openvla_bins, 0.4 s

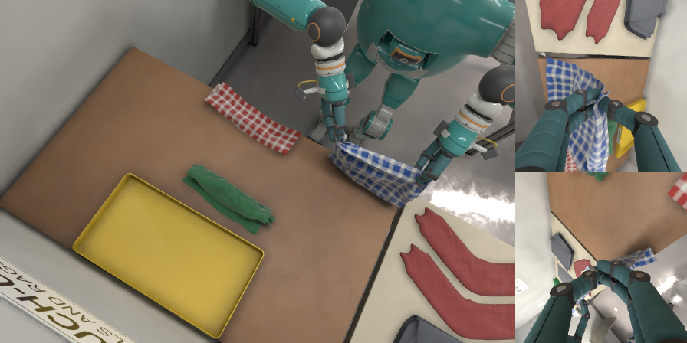R 185 -87 751, 22 83 51, -8 -51 86, 0, tips 0 -4 146, 12 2 146, -12 4 147. L 366 15 728, -34 73 59, -37 48 -80, 0, tips 0 4 142, 12 -8 145, -12 -7 145. Base. Camera 1669, 7 -32 -95

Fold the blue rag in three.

114 157 142 132 133 142 1 128 128 128 128 128 128 128 128 128 112 157 142 128 128 128 0 128 128 128 128 128 128 128 128 128 128 128 128
